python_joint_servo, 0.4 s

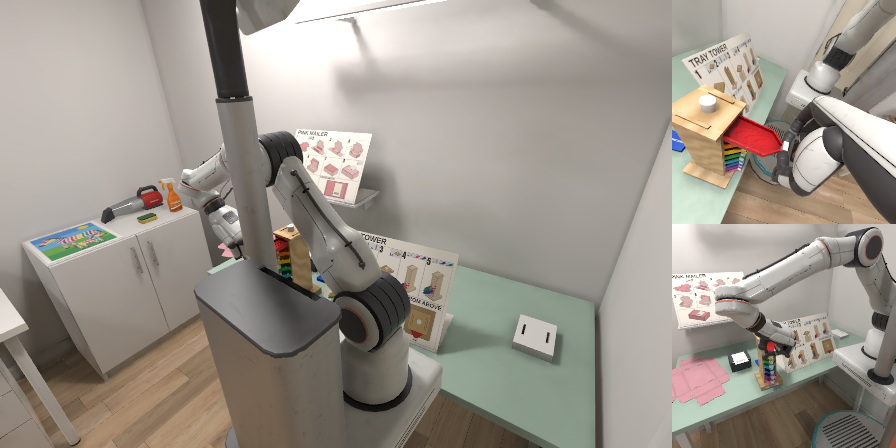R joints -90 37 76 -61 133 135, 140 505 1047, 23 -1 -97, 1 -100 2, 3, tips 24 49 154, 26 82 156, 9 64 89, -15 61 80, -31 59 73. Torso joints 571. Base. Camera -332 -283 1561, 66 62 -42, 66 -75 -5
arm.servo_j([-1.570, 0.651, 1.318, -1.057, 2.330, 2.355])
arm.gripper.move(0.003)
arm.move_thumb(0.024, 0.049, 0.154)
arm.move_index(0.026, 0.082, 0.156)
arm.move_middle(0.009, 0.064, 0.089)
arm.move_ring(-0.015, 0.061, 0.080)
arm.move_little(-0.031, 0.059, 0.073)
torso.move(0.571)
base.move(0.000, 0.000, 0.000)

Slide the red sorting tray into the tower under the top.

arm.servo_j([-1.550, 0.658, 1.308, -1.081, 2.336, 2.334])
arm.gripper.move(0.000)
arm.move_thumb(0.026, 0.062, 0.148)
arm.move_index(0.028, 0.068, 0.149)
arm.move_middle(0.009, 0.065, 0.089)
